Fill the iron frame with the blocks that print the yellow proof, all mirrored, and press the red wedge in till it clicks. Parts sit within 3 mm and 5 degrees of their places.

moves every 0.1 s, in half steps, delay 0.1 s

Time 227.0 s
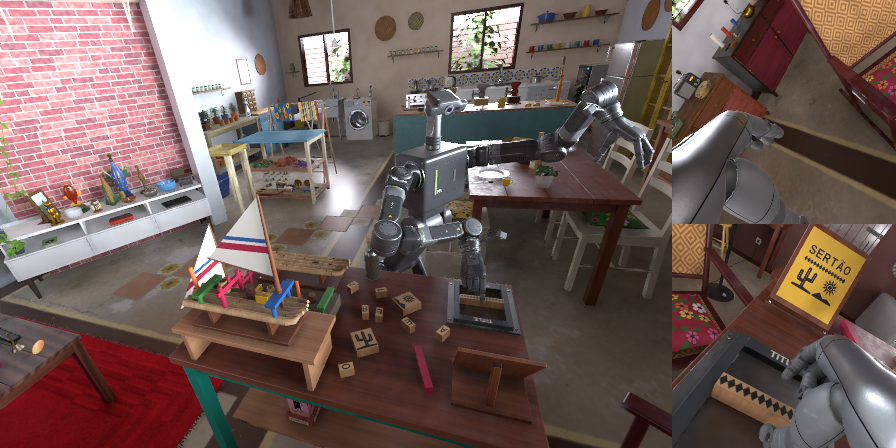C528 R603690452512597477466482407033t515513624i515580625m506543574r490541566l478539559e528641475 L720601492500600500445500583096t515512623i521394624m504394625r487393622l472396602e716607568

R398476453502534501500
R378482445503538499500e422468530
R367488439503542499500e421462534
R364488435502544501500
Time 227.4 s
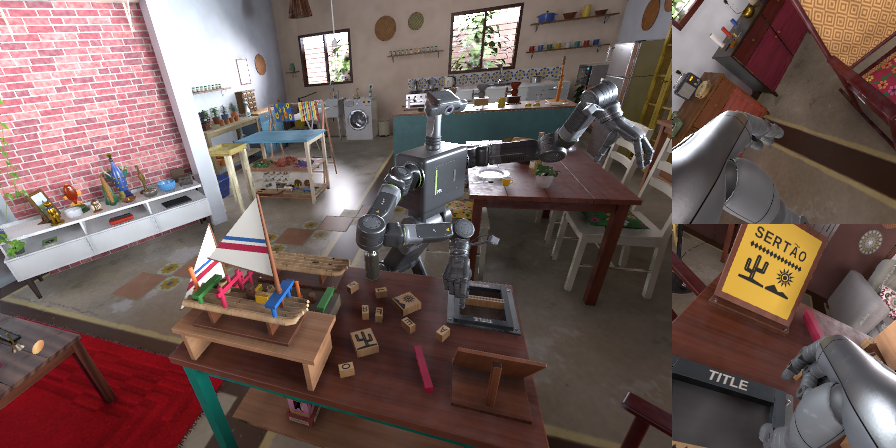C528 R582685442507597476446484417033t515513624i515580625m506543574r490541566l478539559e516636479 L720601492500600500445500583096t515512623i521394624m504394625r487393622l472396602e716607568

R368492437504544501500
R369494439502542501500
R367496439502542501500
R367496439502542501500
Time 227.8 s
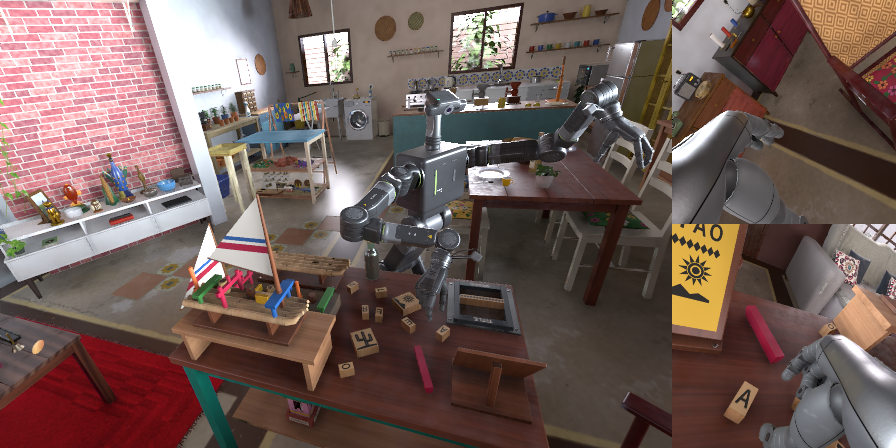C528 R555684429500597477424485436033t515513624i515580625m506543574r490541566l478539559e503630486 L720601492500600500445500583096t515512623i521394624m504394625r487393622l472396602e716607568

R368496437502544501500
R368500437503544499500
R368502437503544499500
R367502439502542501500e503498497
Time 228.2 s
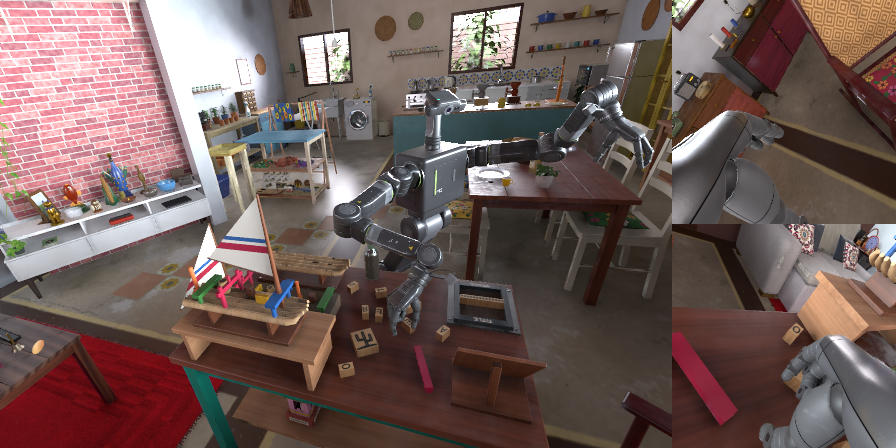C528 R531685418495598480410487458033t515513624i515580625m506543574r490541566l478539559e498628490 L720601492500600500445500583096t515512623i521394624m504394625r487393622l472396602e716607568

R369504439500542500500e517498483
R372506438500542500500
R386510446500538500500
R406516456500530500500
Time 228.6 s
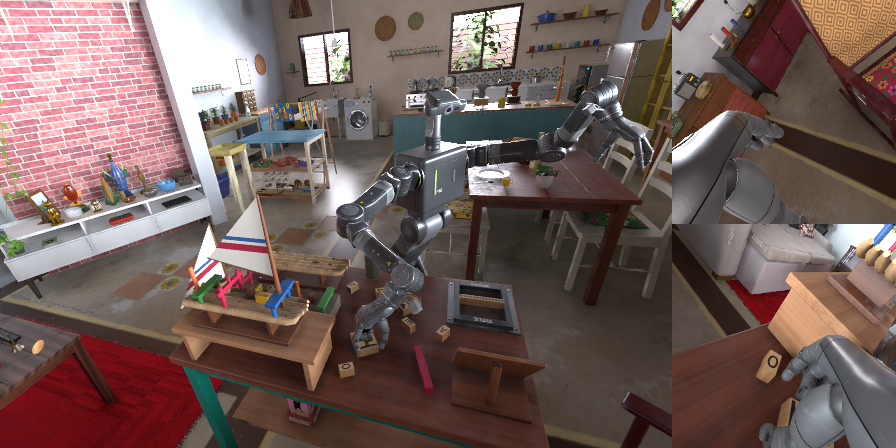C528 R502686404490598485401488489033t515513624i515580625m506543574r490541566l478539559e501628487 L720601492500600500445500583096t515512623i521394624m504394625r487393622l472396602e716607568

R438518472500520500500
R469516486500510500500
R493510497499504502500
hold
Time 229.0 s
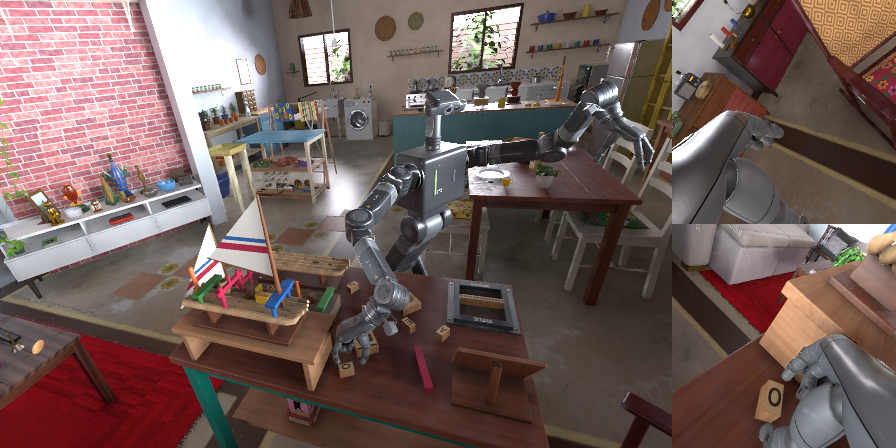C528 R490690398489599487401489501033t515513624i515580625m506543574r490541566l478539559e508631482 L720601492500600500445500583096t515512623i521394624m504394625r487393622l472396602e716607569

hold
hold
hold
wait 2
R502494501
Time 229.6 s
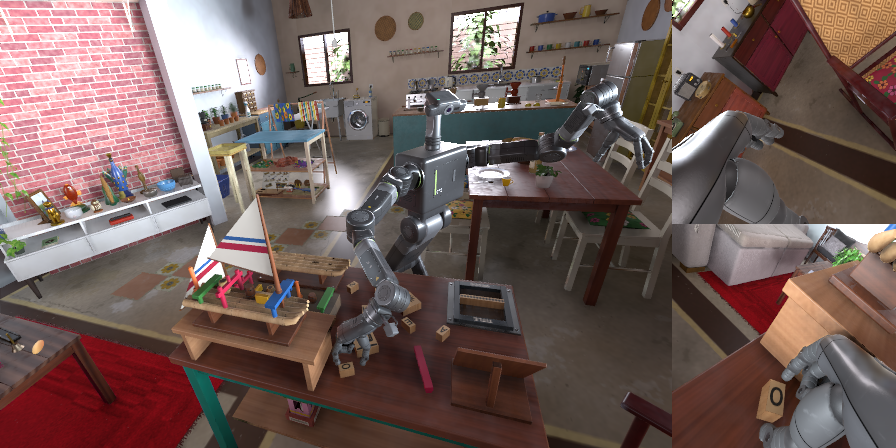C528 R490691398488598486401488502033t515513624i515580625m506543574r490541566l478539559e508631482 L720601492500600500445500583096t515512623i521394624m504394625r487393622l472396602e716607569

hold
hold
hold
R498506506
R493514508
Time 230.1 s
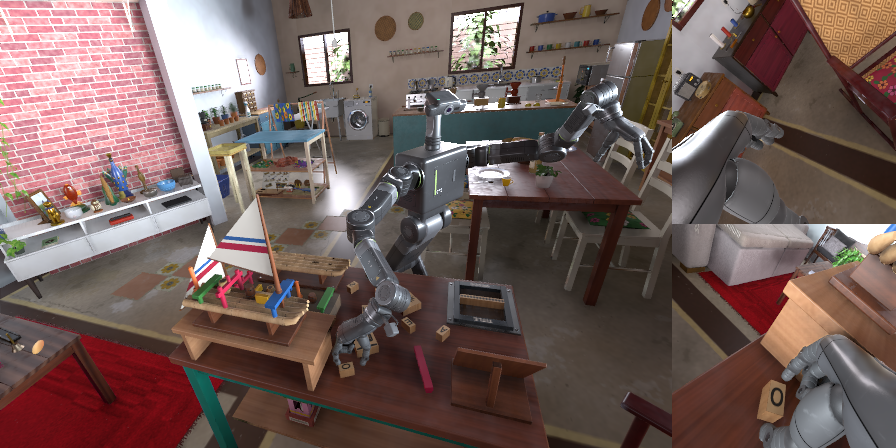C528 R490690398488598486401488502033t515513624i515580625m506543574r490541566l478539559e509631482 L720601492500600500445500583096t515512623i521394624m504394625r487393622l472396602e716607569

R486520508500498500500
R485520507
R488516504
R492508503
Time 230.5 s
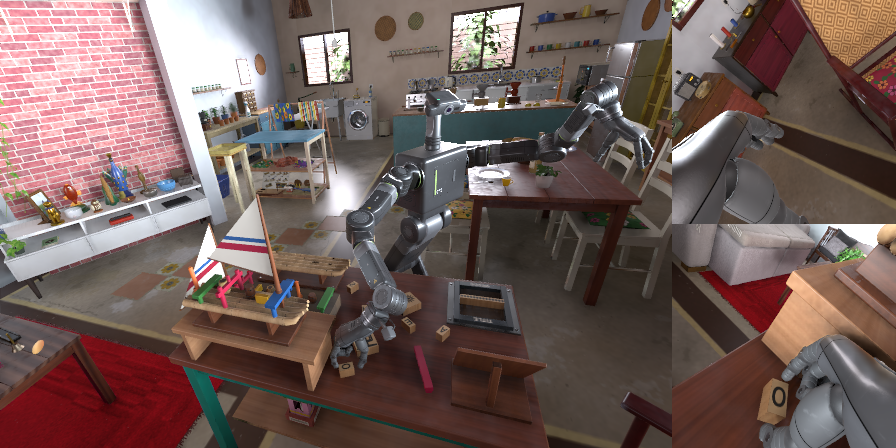C528 R488694399488598486401488501033t515513624i515580625m506543574r490541566l478539559e508633483 L720601492500600500445500583096t515512623i521394624m504394625r487393622l472396602e716607569

hold
hold
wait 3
R499496504
hold
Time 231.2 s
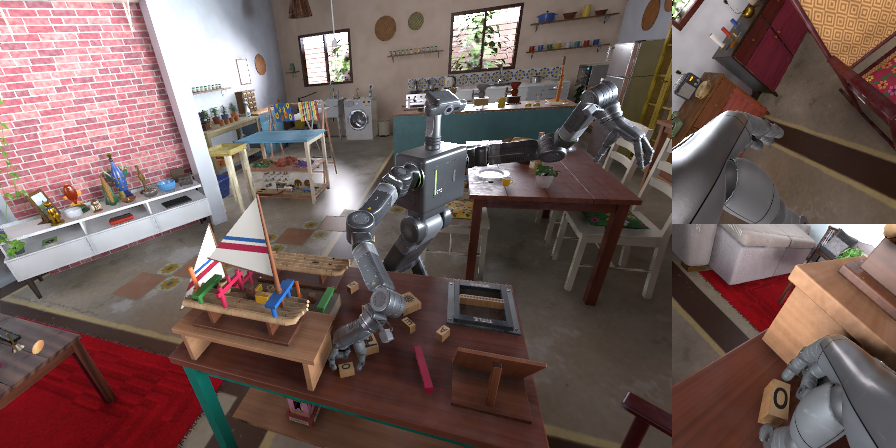C528 R487696399488598486401488501033t515513624i515580625m506543574r490541566l478539559e508633483 L720601492500600500445500583096t515512623i521394624m504394625r487393622l472396602e716607569

hold
hold
Rt500506500i500494500
Rt500511500i500489500
Rt500505500i501496500
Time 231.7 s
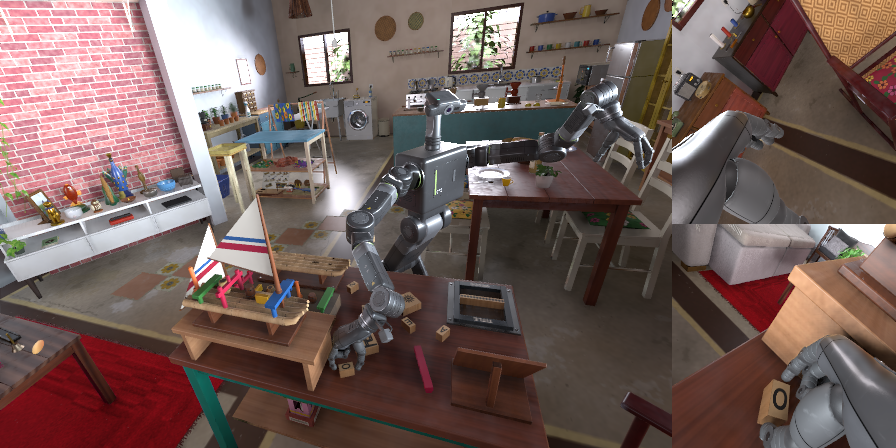C528 R487696399488598486401488501032t515514624i515579625m506543574r490541566l478539559e508633483 L720601492500600500445500583096t515512623i521394624m504394625r487393622l472396602e716607569

Rt500499500i500499500
Rt500501500i501496500
R501496503t500506499i500491499m500500498r500500498l501500498
R507486503t501509499i501490498m500500497r500500497
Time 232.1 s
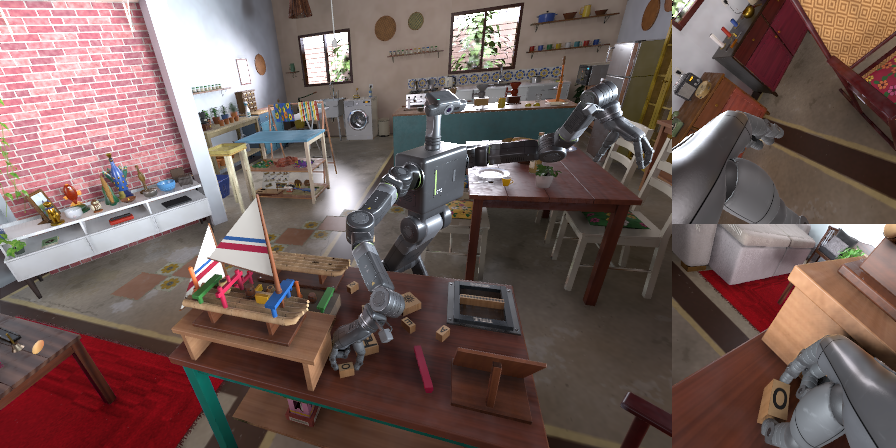C528 R487696399488598486401488501025t515518624i515574625m506543574r490541566l478539559e508633483 L720601492500600500445500583096t515512623i521394624m504394625r487393622l472396602e716607569

R516474504t501510499i501491498m500500497l501501497
R519470505m500500497r500500497
R524470509497496501500t500510499m500500497r500500497l501500498
R547472516498488499500m500500497l500500498
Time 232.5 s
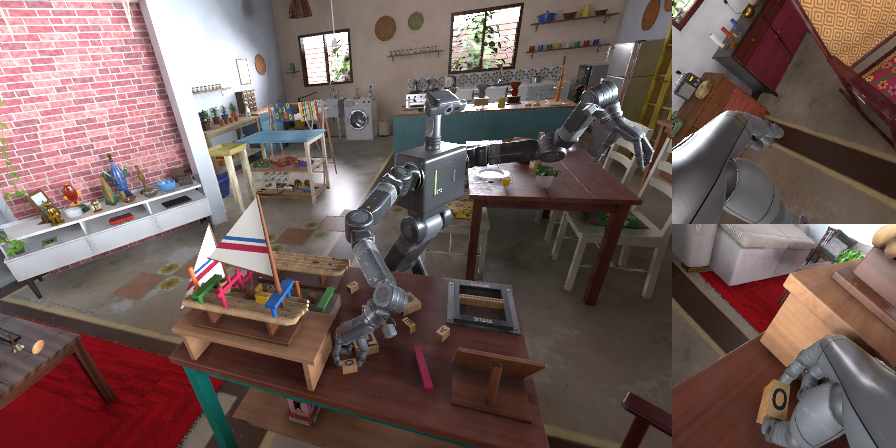C528 R490692399488598486401488501023t515520624i515571625m506544570r490541562l479540556e507632483 L720601492500600500445500583096t515512623i521394624m504394625r487393622l472396602e716607569

R578470525500480500500m500500497r500500497l500500498
R611472536500474500500
R631476543500468500500m500500497r500501497l500501498
R640482547500466500500e498492499
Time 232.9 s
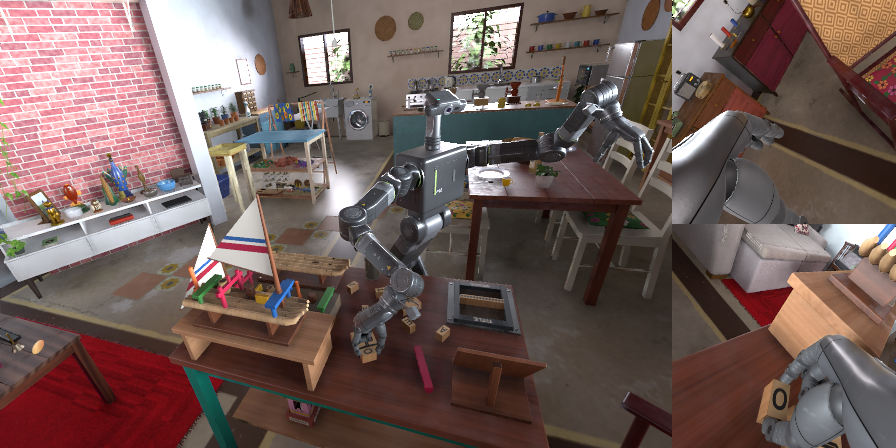C528 R506687404490598484402488486023t515520625i515572625m506544567r490541559l479540554e503630486 L720601492500600500445500583096t515512623i521394624m504394625r487393622l472396602e716607569

R641486545502464501500m500500497r500501498l500501498
R644488544500464500500
R643490546501464498500m500501498r500501498l500501498
R645492547501464498500
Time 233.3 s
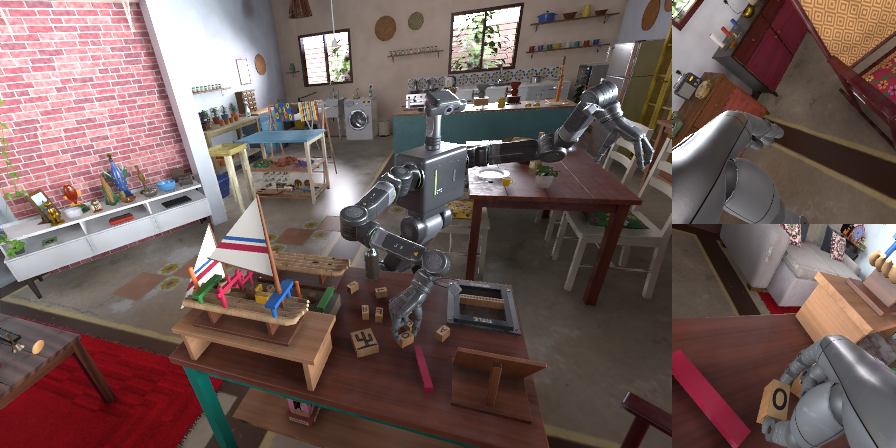C528 R534684412494598482408487463023t515520625i515572625m506544564r490542557l478541552e504629485 L720601492500600500445500583096t515512623i521394624m504394625r487393622l472396602e716607568

R641494545503466499500e545514472
R643494546502464501500e555512467
R641494545500466500500e562512466
R643496546500464500500e570518467
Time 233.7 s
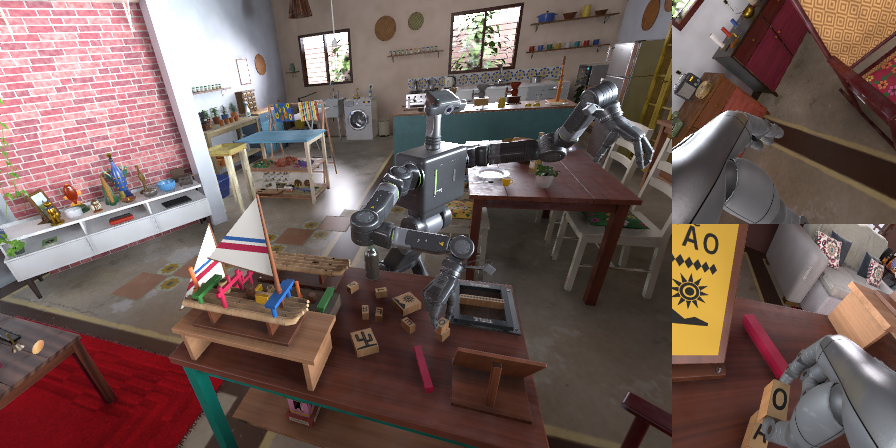C528 R563684421498598482420488442023t515520625i515572625m506545563r490542556l478542551e512632480 L720601492500600500445500583096t515512623i521394624m504394625r487393622l472396602e716607568

R644496544500464500500e579520468
R642496543500464500500e582516471
R639500544500466500500e587514473
R626500541501468498500e582512480
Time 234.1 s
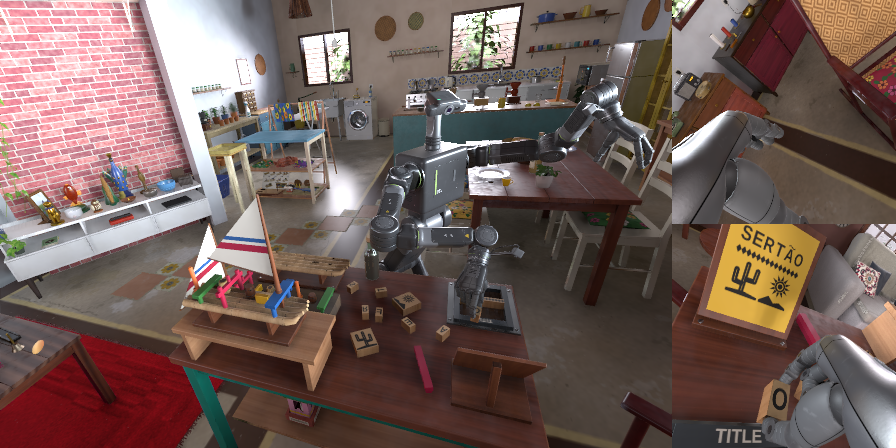C528 R591684429502598482436487424023t515520625i515572625m506545563r490542556l478542551e527635474 L720601492500600500445500583096t515512623i521394624m504394625r487393622l472396602e716607568

R607504534501474498500e570510486
R571506523500482500500
R539508515500490500500
R514504508
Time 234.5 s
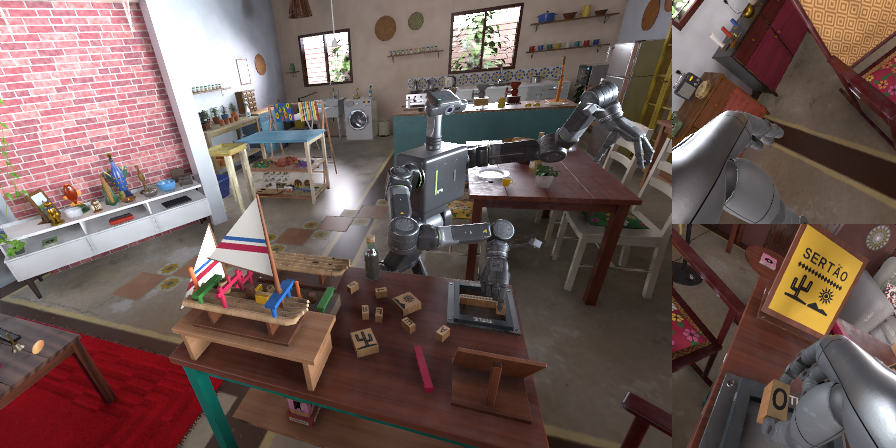C528 R610685435505598483449488415023t515520625i515572625m506545563r490542556l478542551e541637470 L720601492500600500445500583096t515512623i521394624m504394625r487393622l472396602e716607568

hold
hold
hold
hold
hold
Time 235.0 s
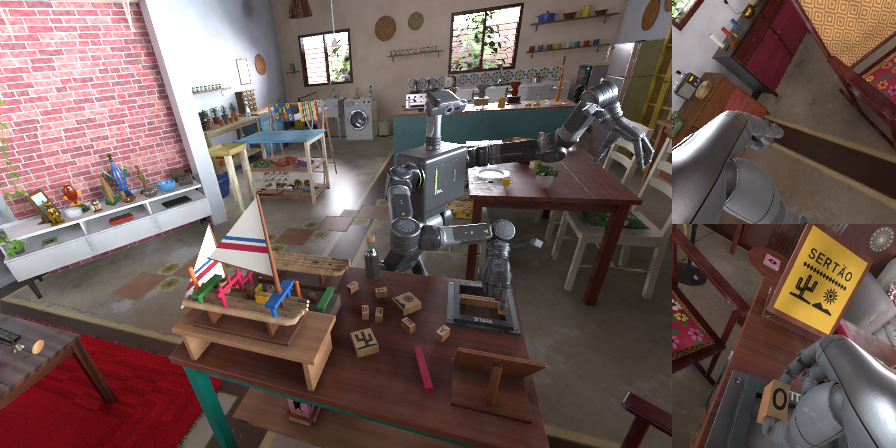C528 R611685435506598483450488415023t515520625i515572625m506545563r490542556l478542551e543638470 L720601492500600500445500583096t515512623i521394624m504394625r487393622l472396602e716607569

hold
R498498499
hold
hold
R499498502
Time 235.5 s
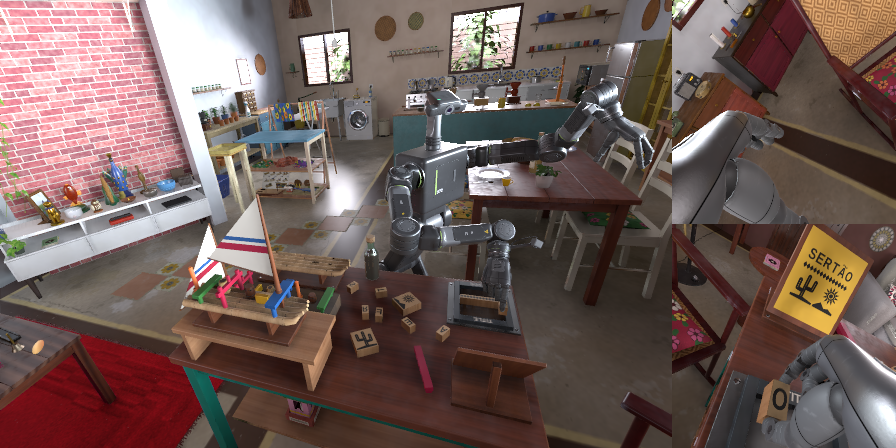C528 R611686435506598483449488415023t515520625i515572625m506545563r490542556l478542551e542638470 L720601492500600500445500583096t515512623i521394624m504394625r487393622l472396602e716607569

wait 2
R499500504500498500500
R497506503503496499500
R497510503503496497500
R497510503505496498500
R497508503503496497500
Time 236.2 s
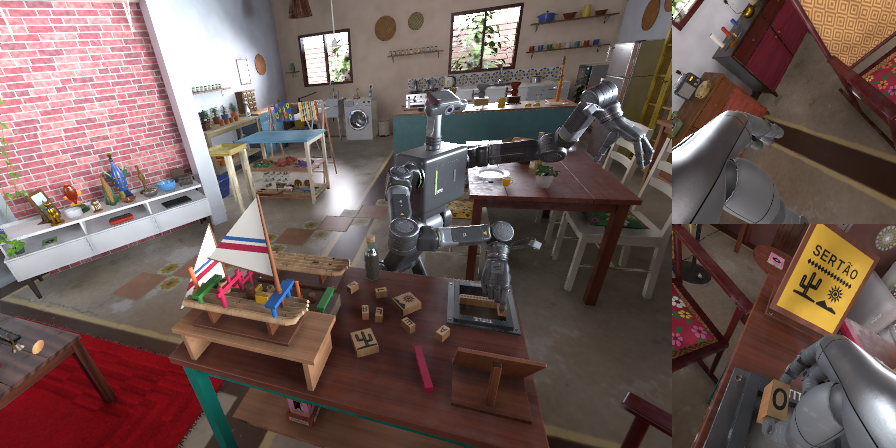C528 R611687435507599485451490413023t515520625i515572625m506545563r490542556l478542551e541638471 L720601492500600500445500583096t515512623i521394624m504394625r487393622l472396602e716607568

R499510502
R499510502
R500510500
R500510500500500500500
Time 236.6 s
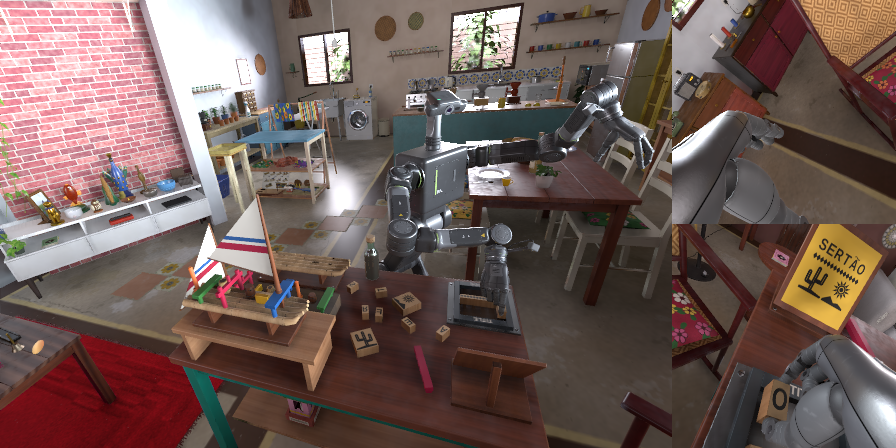C528 R611690435508599486452492412023t515520625i515572625m506545563r490542556l478542551e540639471 L720601492500600500445500583096t515512623i521394624m504394625r487393622l472396602e716607568

R502510501
R501510503
R500510500
R498510499
